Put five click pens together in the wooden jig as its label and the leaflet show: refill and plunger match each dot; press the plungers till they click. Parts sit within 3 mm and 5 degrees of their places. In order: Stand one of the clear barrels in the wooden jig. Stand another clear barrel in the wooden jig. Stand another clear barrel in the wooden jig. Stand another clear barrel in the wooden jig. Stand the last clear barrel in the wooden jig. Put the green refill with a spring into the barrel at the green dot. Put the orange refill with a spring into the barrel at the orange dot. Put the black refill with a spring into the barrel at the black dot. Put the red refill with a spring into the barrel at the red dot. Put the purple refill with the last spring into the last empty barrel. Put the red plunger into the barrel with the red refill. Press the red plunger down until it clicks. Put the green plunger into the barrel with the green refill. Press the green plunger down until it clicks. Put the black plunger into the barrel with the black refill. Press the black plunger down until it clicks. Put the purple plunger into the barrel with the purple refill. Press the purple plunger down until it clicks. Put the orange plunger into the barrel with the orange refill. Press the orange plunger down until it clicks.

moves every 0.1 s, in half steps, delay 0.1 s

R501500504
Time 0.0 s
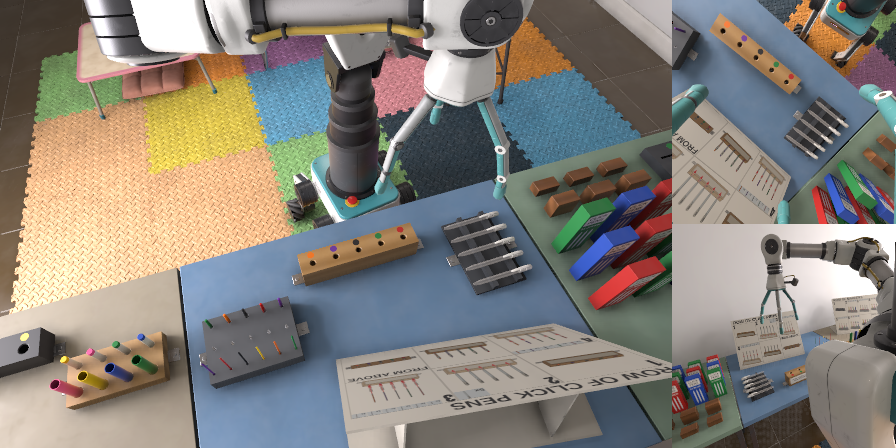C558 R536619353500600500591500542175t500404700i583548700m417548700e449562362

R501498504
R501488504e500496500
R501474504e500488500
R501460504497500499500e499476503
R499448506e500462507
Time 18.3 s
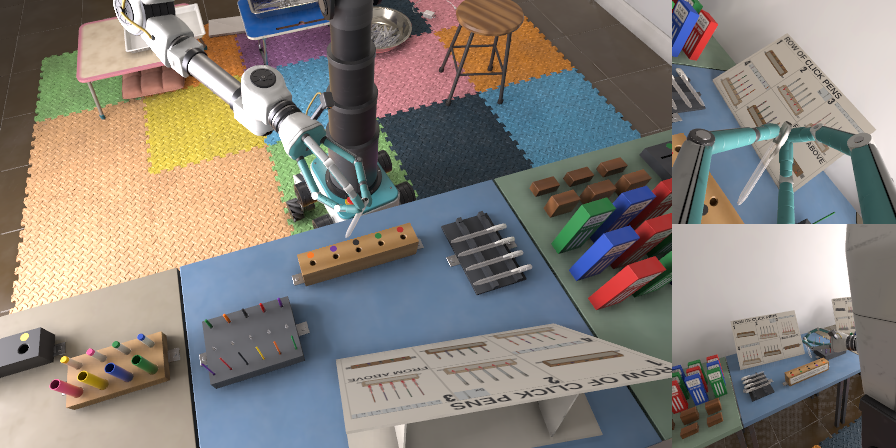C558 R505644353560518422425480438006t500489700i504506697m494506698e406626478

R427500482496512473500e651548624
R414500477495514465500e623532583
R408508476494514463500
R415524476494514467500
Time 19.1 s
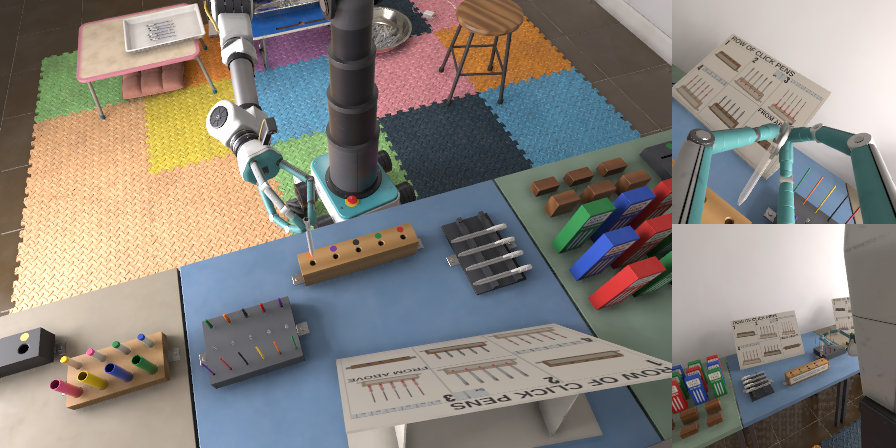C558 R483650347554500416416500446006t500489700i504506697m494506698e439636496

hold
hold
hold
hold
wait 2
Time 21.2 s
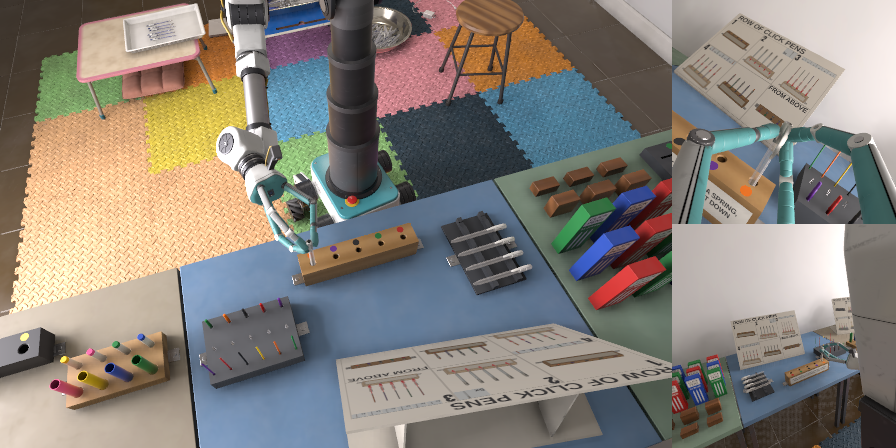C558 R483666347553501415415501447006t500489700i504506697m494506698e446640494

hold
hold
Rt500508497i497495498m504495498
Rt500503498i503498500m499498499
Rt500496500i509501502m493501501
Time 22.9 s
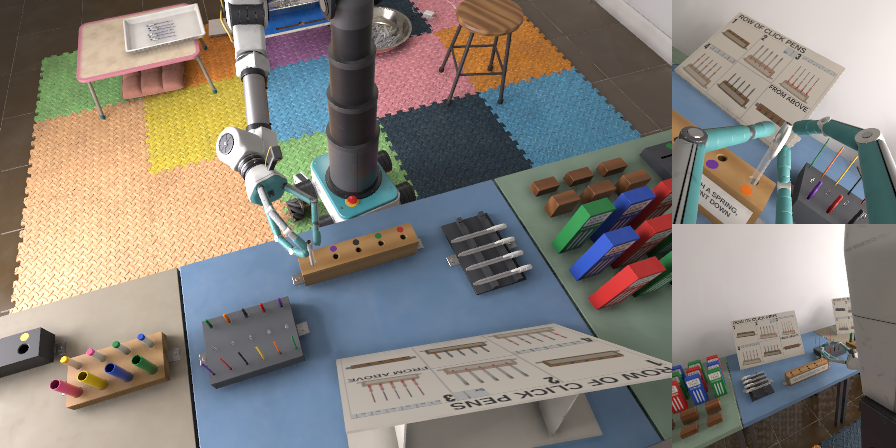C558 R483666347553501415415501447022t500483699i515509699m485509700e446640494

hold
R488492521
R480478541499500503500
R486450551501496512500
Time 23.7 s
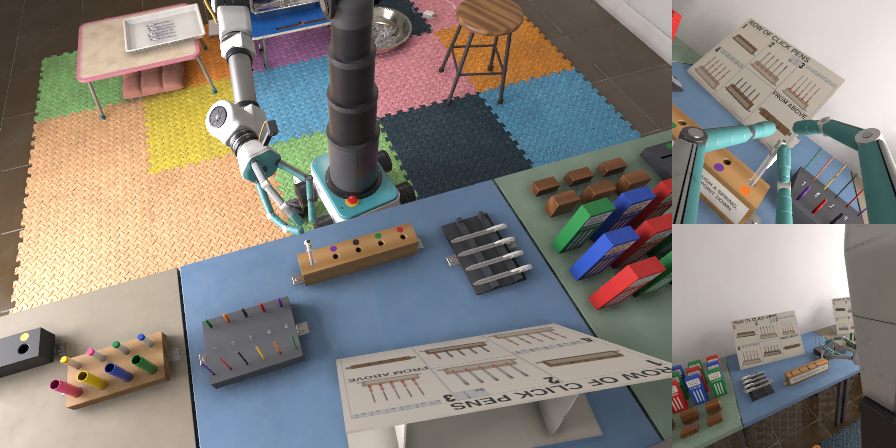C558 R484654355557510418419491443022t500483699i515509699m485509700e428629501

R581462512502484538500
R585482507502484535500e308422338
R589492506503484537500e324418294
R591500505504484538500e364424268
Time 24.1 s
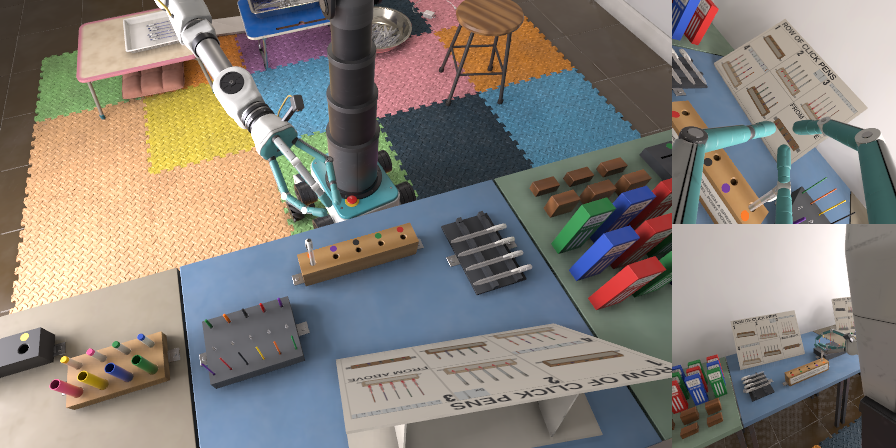C558 R497648358560524424428474435022t500483699i515509699m485509700e399619480

R595508507505484543500e413438254
R598512508505484545500e465460262
R602516510504484548500e511490291
R604518513505484550500e554520329
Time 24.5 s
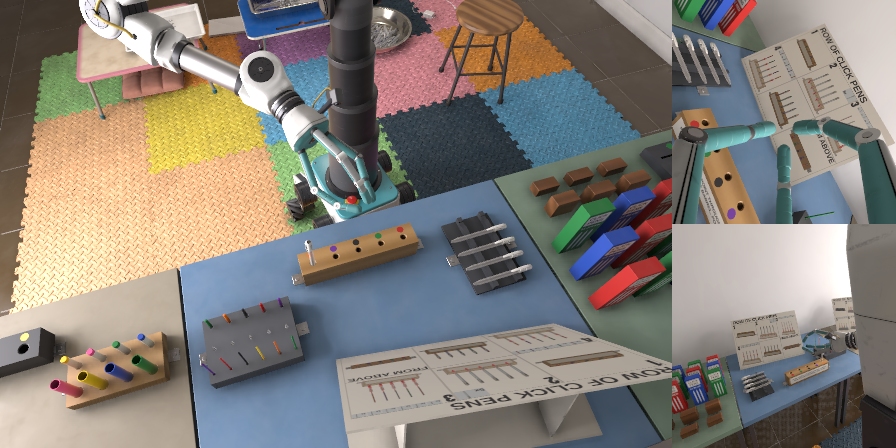C558 R514649359559539430442461429022t500483699i515509699m485509700e391614443

R608522520507482549500e588548364
R614526524507482549500e614564387
R619532528509480548500
R621536531507480549500
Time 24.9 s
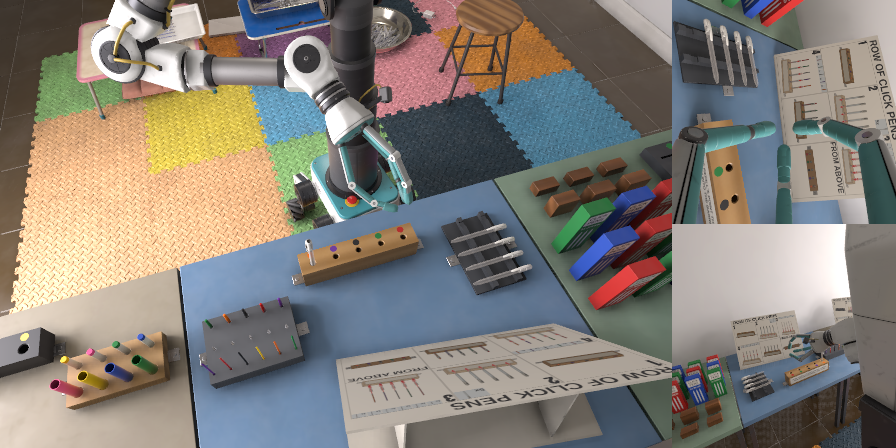C558 R531654362552556436461449423022t500483699i515509699m485509700e409625424

R623538534506480547500
R624540536506482547500e675554437
R624540536506482547500e680538441
R624540536506482547500e683524449
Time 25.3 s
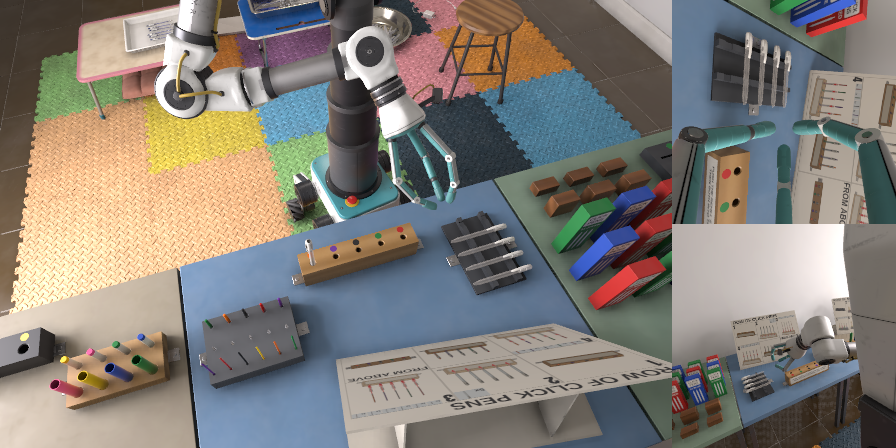C558 R551662367541571443485444419022t500483699i515509699m485509700e438636414

R624542536506482547500e683512459
R621544535506482544500e678500469
R610550526507484542500
R595560515505486535500
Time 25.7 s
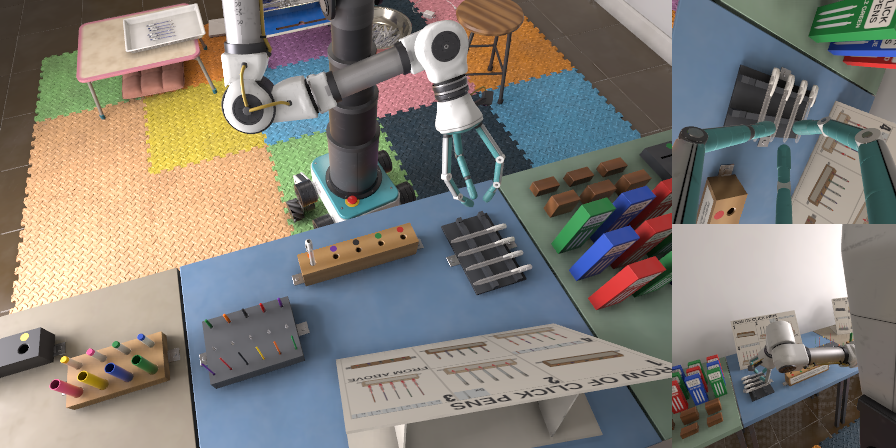C558 R570670373526582449509445417022t500483699i515509699m485509700e468637409

R569570498503488529500
R548570489503490522500
R525550487
hold
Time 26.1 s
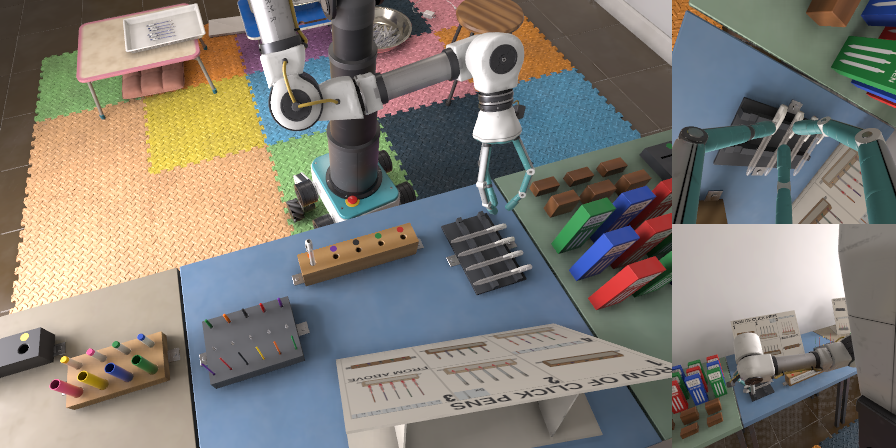C558 R581679373515586451522449417022t500483699i515509699m485509700e480636408

hold
hold
hold
R501502502
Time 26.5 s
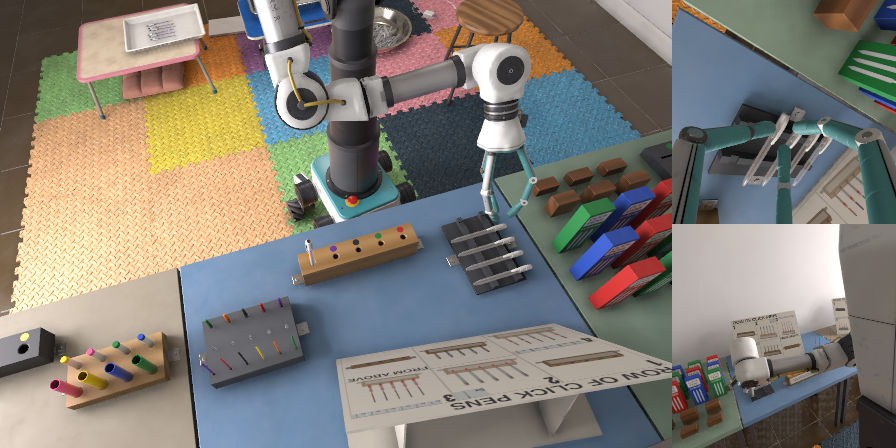C558 R582682373514587452524450417022t500483699i515509699m485509700e482636408

R502506499
R504518492
R507530485e505494489
R507534483
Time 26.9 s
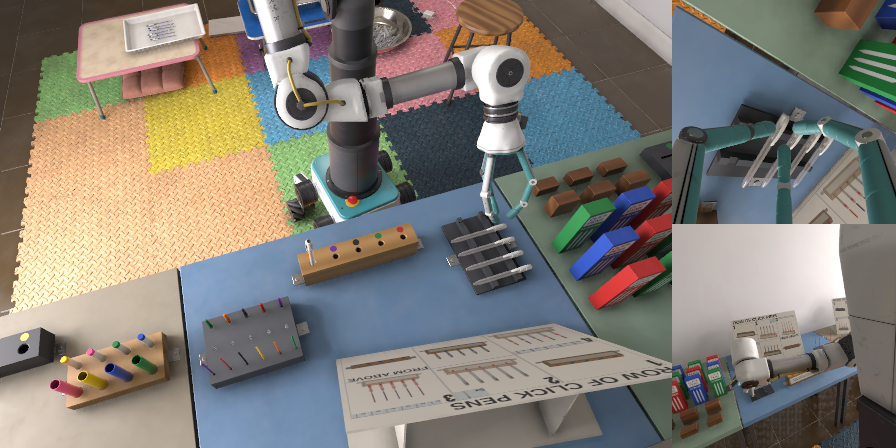C558 R582685371514587452524450417022t500483699i515509699m485509700e482636408

R505532487
R504528488
R504522492
R504514495
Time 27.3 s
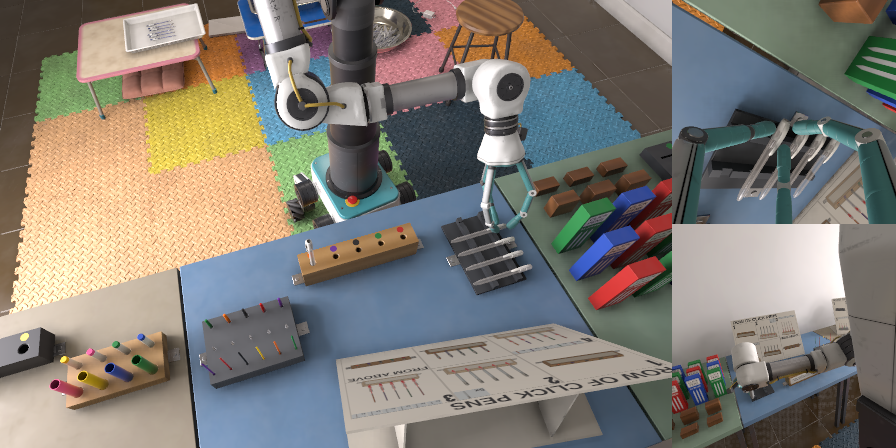C558 R583689369514587452524450417022t500483699i515509699m485509700e482635408

hold
hold
Rt500503500i497498500m503498500
Rt500504500i496497500m505497500
Rt500504500i496497500
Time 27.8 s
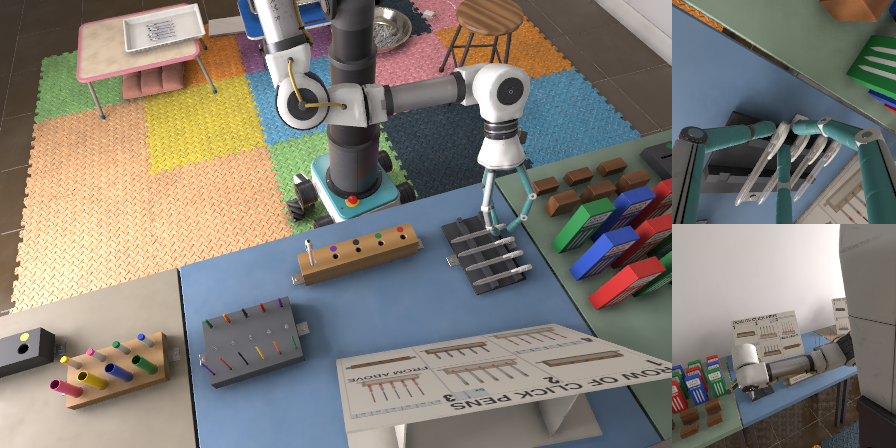C558 R583690368514587452524450417021t500484699i515509699m486508700e482635408

R501504502t500504500i496498500m505497500
Rt500499500i495497500m505496500
Rt500499500i500500499
Rt500502499i499499499m501498499
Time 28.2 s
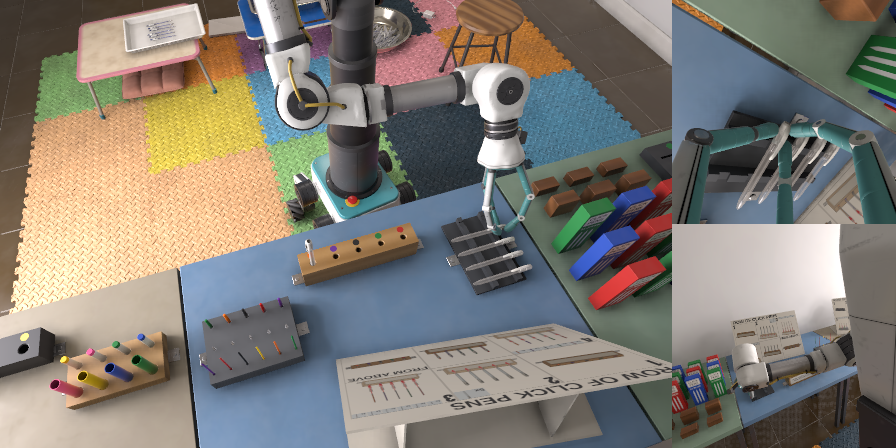C558 R583690368514587452524450417011t500485700i509506700m492506700e482635408

Rt500507498i494496498m505496497
Rt500511497i489493496m510493495
hold
Ri494494497m507493497
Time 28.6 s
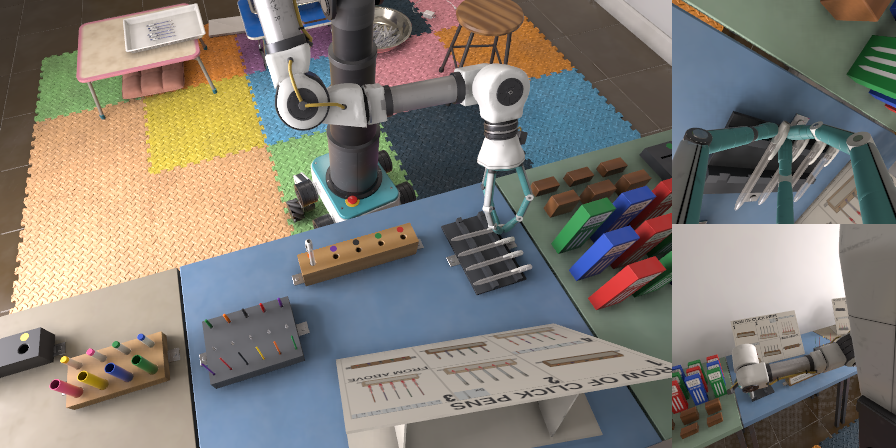C558 R583690368514587452524450417006t500487699i505505698m495505699e482635408

hold
Rm506493497
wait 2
R499474503
R497446502498502497500i495493497
R487418499497506485500i494494497m507494497e474494484
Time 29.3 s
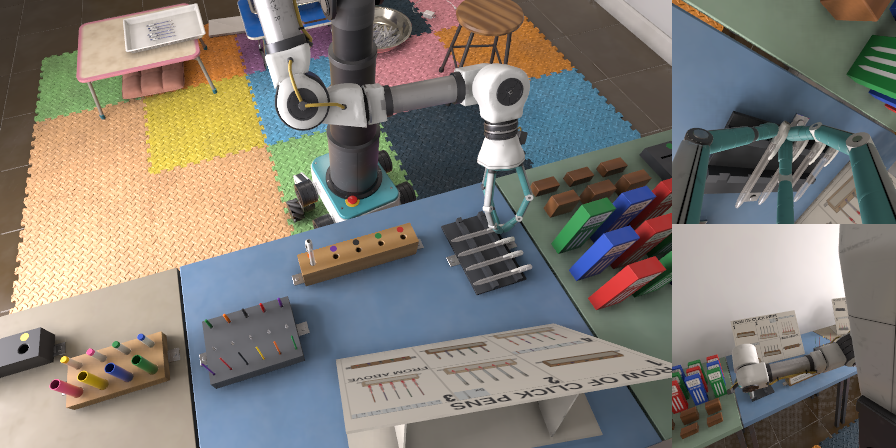C558 R583688368515587452524450417005t500487699i505505698m495505699e482635407

R473406497496510473500e448500485
R461400496497514463500e426504491
R452400494498516458500
R447406493497516453500
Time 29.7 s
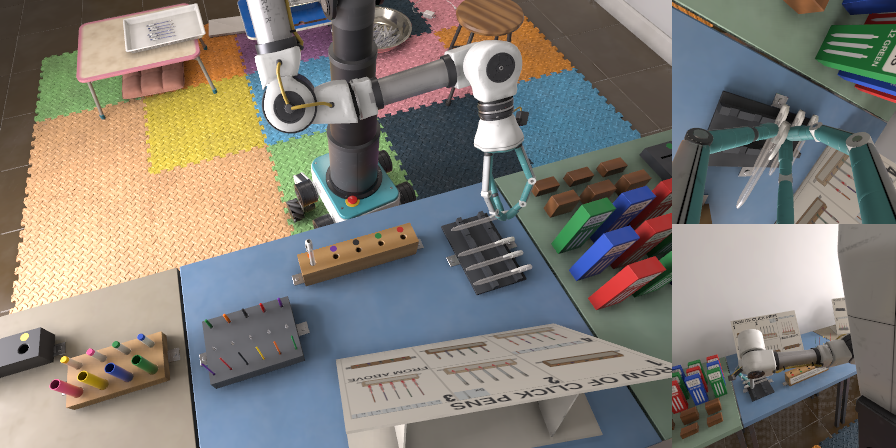C558 R580674368523584450514447417005t500487699i505505698m495505699e475635406

R439418493495516455500
R430432490495516455500
R422446488495518455500e377502529
R413460487494518453500e361494538
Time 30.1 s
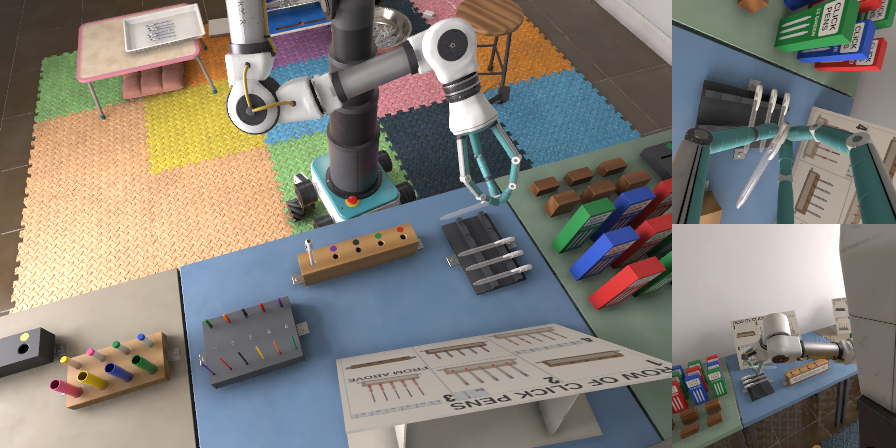C558 R570658365541573446489445417005t500487699i505505698m495505699e452638411

R408468486494518453500
R400478486494516453500
R397482484494516453500
R395488485494516453500e349456577
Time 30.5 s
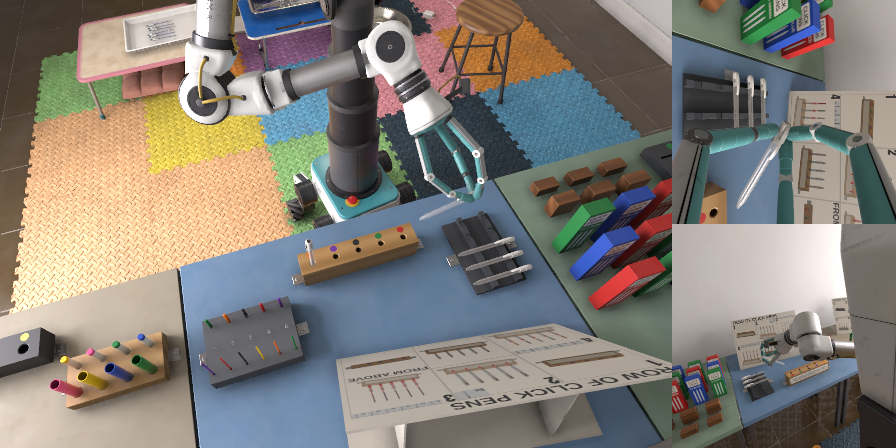C558 R555651362553559440466450421005t500487699i505505698m495505699e427635421

R395490485494516453500
R395492485494516453500
R395492485494516453500
R397492484494516453500e428468642
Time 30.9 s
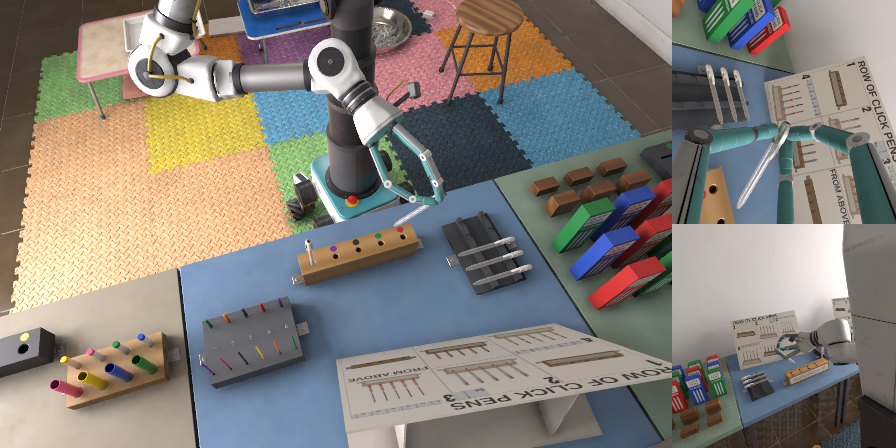C558 R537648358561542433446460426005t500487699i505505698m495505699e406628438

R398492486494516453500e464486670
R397496484494518453500e516510703
R395498485495518455500e572530725
R392500484495518455500
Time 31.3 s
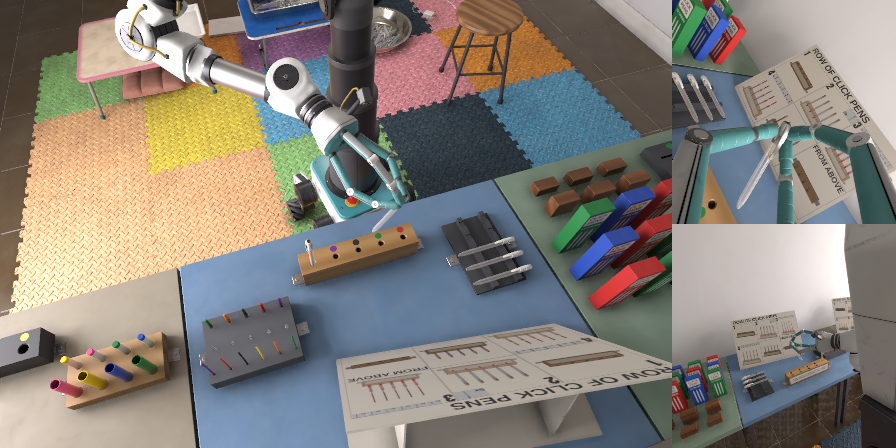C558 R520644355564523427431476432005t500487699i505505698m495505699e406628468

R392500484495518455500
R398510483495518457500
R408524483497516463500
R430546487497510475500
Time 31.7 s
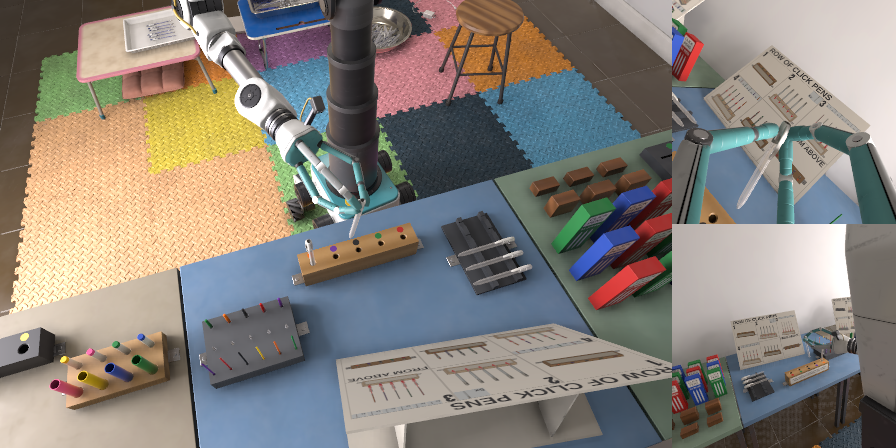C558 R502643352560506421421494439005t500487699i505505698m495505699e428634494

R454560490498506487500
R477550494
Ri493495497m506493497
R500510500500502500500
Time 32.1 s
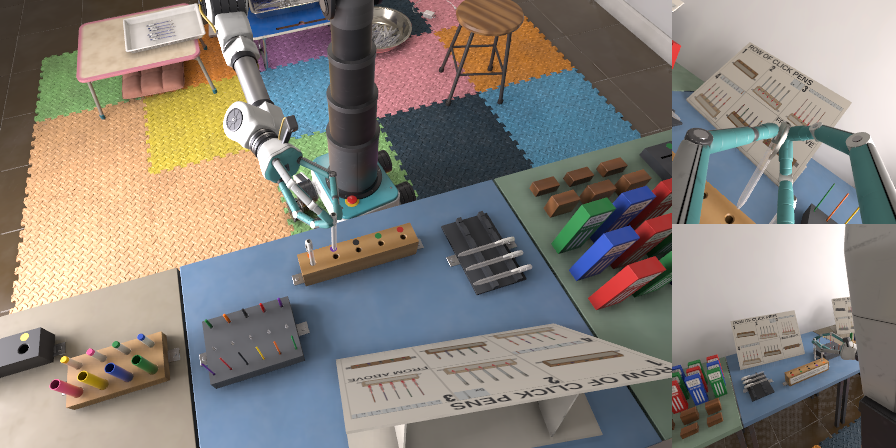C558 R494651350558500419419500442005t500487699i505505698m495505699e435636496

R503504501
hold
hold
R503514501497500499500
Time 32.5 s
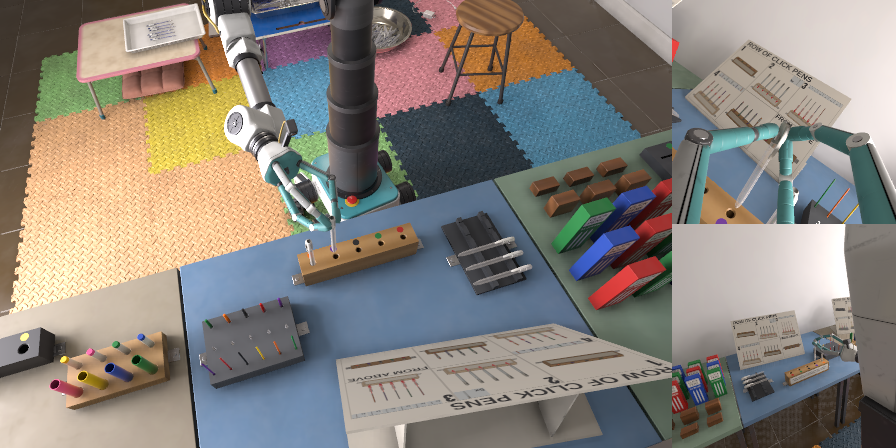C558 R494652350557500418418500443005t500487699i505505698m495505699e436636496

R504524502496500498500
R504536502495500496500
R503540501
R501552502e522508492
